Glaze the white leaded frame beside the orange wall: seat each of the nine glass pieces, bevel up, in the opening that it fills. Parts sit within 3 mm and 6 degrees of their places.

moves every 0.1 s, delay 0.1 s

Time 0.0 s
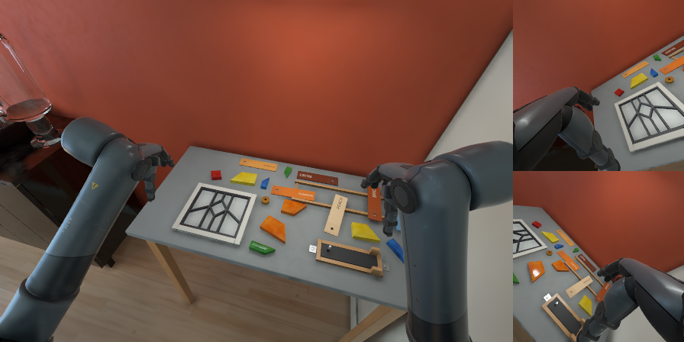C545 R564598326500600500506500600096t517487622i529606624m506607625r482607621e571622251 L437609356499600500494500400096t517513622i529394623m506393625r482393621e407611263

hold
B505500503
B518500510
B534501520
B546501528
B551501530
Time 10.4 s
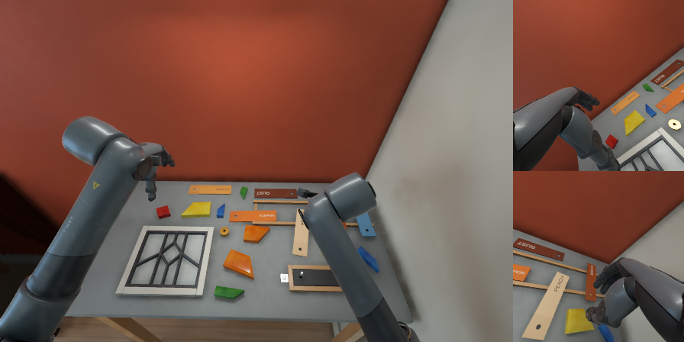C545 R551632344500600500546500589037t517520624i526574625m506573625r487540567e566624246 L437609356499600500494500400096t517513622i529394623m506393625r482393621e406611263

R498500501
hold
hold
hold
hold
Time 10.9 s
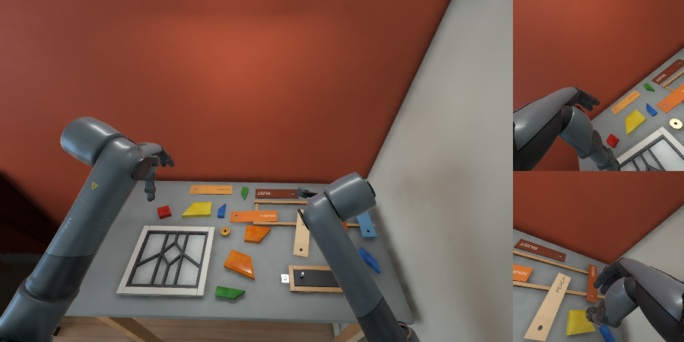C545 R551632345500600500545500589037t517520624i526574625m506573625r487540567e567624247 L437609356499600500494500400096t517513622i529394623m506393625r482393621e407611263

hold
hold
Lr501507501
Lr503532498
Lr505561475
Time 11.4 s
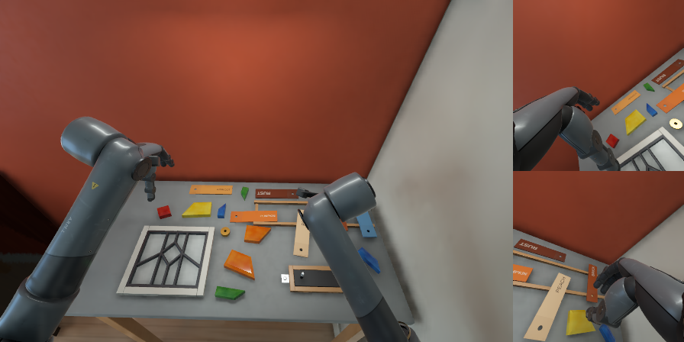C545 R551632345500600500545500589037t517520624i526574625m506573625r487540567e567624247 L437609356499600500494500400096t517513622i529394623m506393625r482398622e407611263

Lr504556450
Lr502532453
hold
hold
Lr500499495
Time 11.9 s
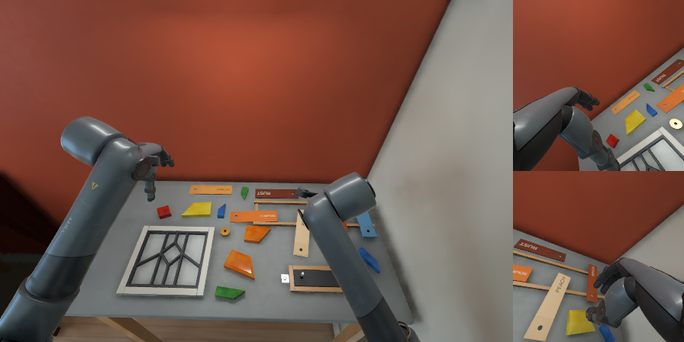C545 R551632345500600500545500589037t517520624i526574625m506573625r487540567e567624247 L437609356499600500494500400096t517513622i529394623m506393625r487461571e407611263

L503502500500503500500t500495501i500504501m500505500
L510508499500508500500t500490502i499510501m500511500
L521516498500516500500t500486502i499511501m500512500
L533525497500526500500t500488501i499510500m500511500
L541532496500533500500i500504500m500505500
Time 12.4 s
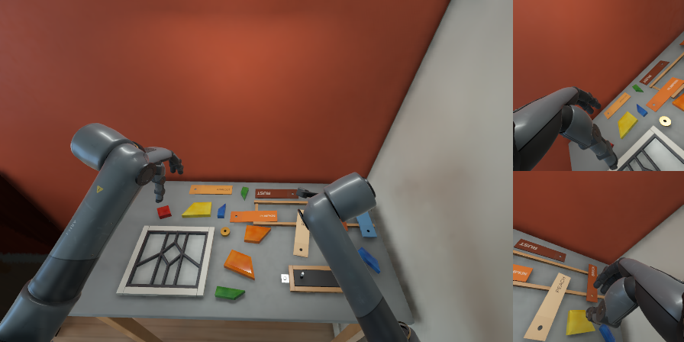C544 R551632345500600500545500589037t517520624i526574625m506573625r487540567e567624247 L443614355499600500476500403081t517502624i528405625m506404625r487460567e407612262

L547537496501537499500i500503500m500503500
L550539496501540499500t500507499i500502500m500502500
L551539496500541499500t500495501i499507501m500507500r500500498
L551539495500540499500t500500499i500501500m500501500r500500499
L552539495501540499500t500488500i500504500m500504500r500500499e518498526
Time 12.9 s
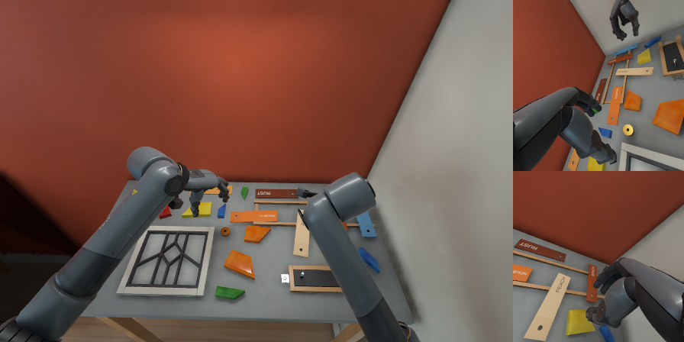C544 R551632345500600500545500589037t517520624i526574625m506573625r487540567e567624247 L466632353499600500422499437073t517500625i527411625m506410625r487460566e408611265

L551538495501540499500t501481499i500508500m500508499r500500497e524497530
L549536496500538500500t500502500i500497500m500498500r500500501e529495533
L542531496500533500500t500509499
L531522497500525499500
L519513498500515499500m500497500
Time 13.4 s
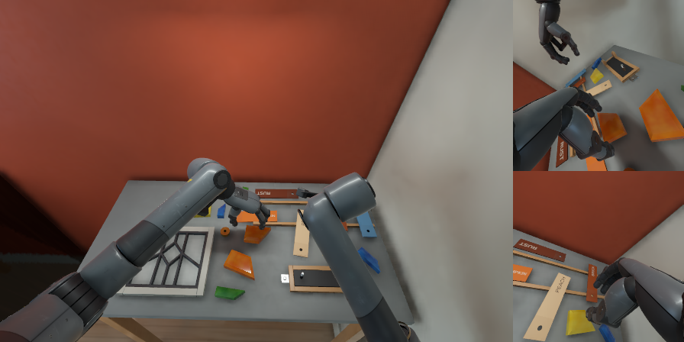C545 R551632344500600500545500589037t517520624i526574625m506573625r487540567e567624247 L492653351499600500400499503064t517492624i527411625m506412625r487460566e421609280

L508505498501506500500
L501501499
hold
hold
hold
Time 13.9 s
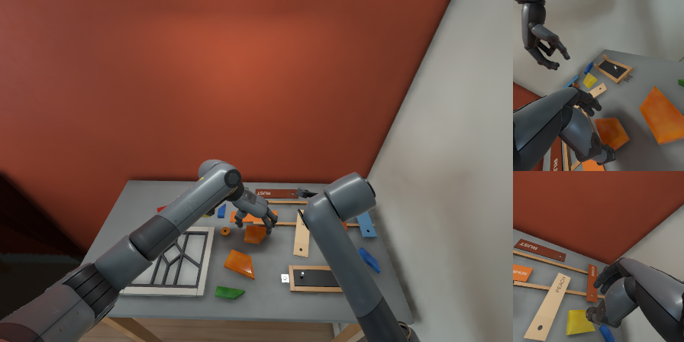C544 R551632345500600500545500589037t517520624i526574625m506573625r487540567e567624247 L497656350500600501401500516071t517497624i528409625m506409625r487460567e425608284

L500508502499499500500t500497500i500501500m500502500
L500516503499498500500t500494500i500503500m500505500
L500518503
L499516501500499500500t500495500i500503500m500505500
L498513500t500495500i500503499m500505500
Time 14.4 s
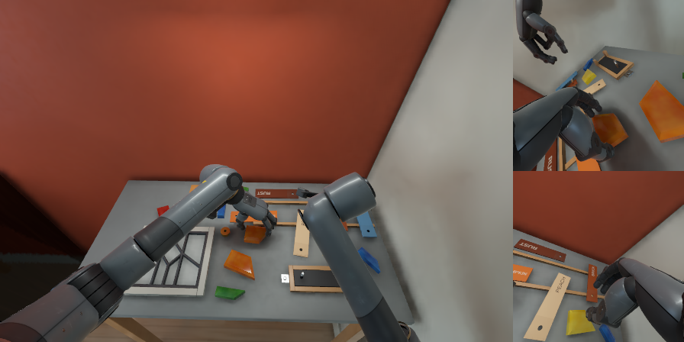C544 R551632345500600500545500589037t517520624i526574625m506573625r487540567e567624247 L497661352500600500401500515064t517493624i527412625m506413624r487460567e427608284

L497512500i500503500m500505501
L496512500t500496500i500504500
Lt500496500i499505500m500504502
L495511500t500501500m500504502
Li500505500
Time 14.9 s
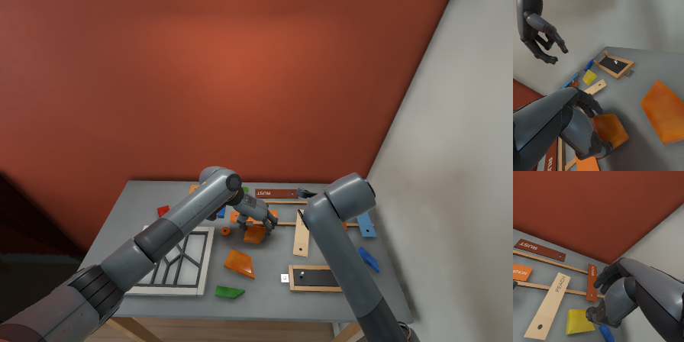C544 R551632345500600500545500589037t517520624i526574625m506573625r487540567e567624247 L498662352503600501401503514055t517488624i527418625m506414623r487460567e427609284

Li500505500
Li500505500
Li500505500m500500502
Li500505500
R499501502 Lt500498500i500501500m500501502
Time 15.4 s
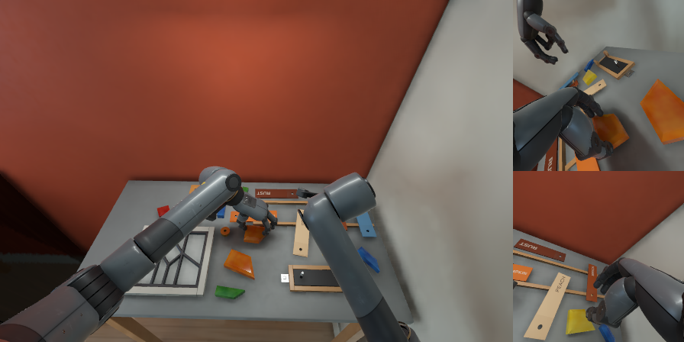C544 R551631345500600500545500589037t517520624i526574625m506573625r487540567e567624247 L498662352503600501401503514053t517489624i526424625m506414623r487460567e427609284

R500501502 Lt500492500i500503500m500504502r500500499
Lt501486499i500506499m500507501r500500497
Lt500490499i500505499m500506501
Lt500495499i500504499m500505501r500500497
L496511500r500500497
L496510500r500499498
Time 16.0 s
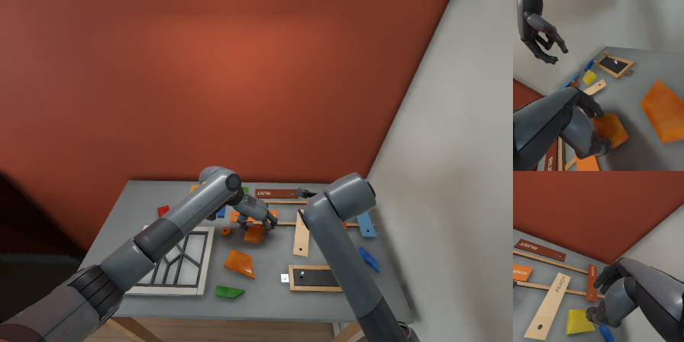C544 R551631345500600500545500589037t517520624i526574625m506573625r487540567e567624247 L498662352503600501401503514048t517484623i526425625m506414623r487460564e427609285

L496505500t500495500
L495498500
L489488496i500504500m500506501
L482479490500499502500t500497500m500506500
L473475482500498501500t500495499m500505500r500500499
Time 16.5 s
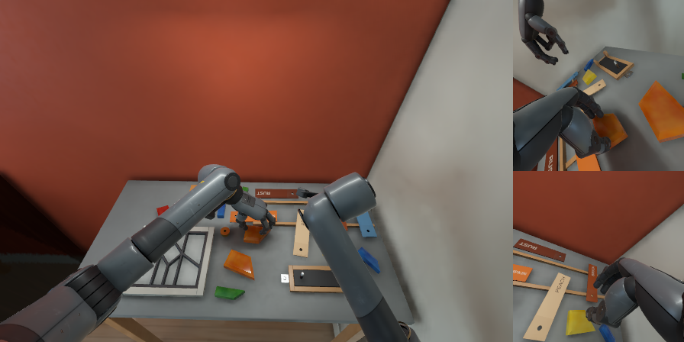C545 R551632344500600500545500589037t517520624i526574625m506573625r487540567e566624247 L496661351501600500401501514042t517481623i526428624m506417624r487459562e425609283

L464478475499497500500t501494499i500501500m500505500
L458483471499497500500t500502501i500496501m500503501r500501505
L454487469500498500500t500503501m500501501r500501506
L453492468500498500500t500504501i500497500m500503500
L453498468499497500500
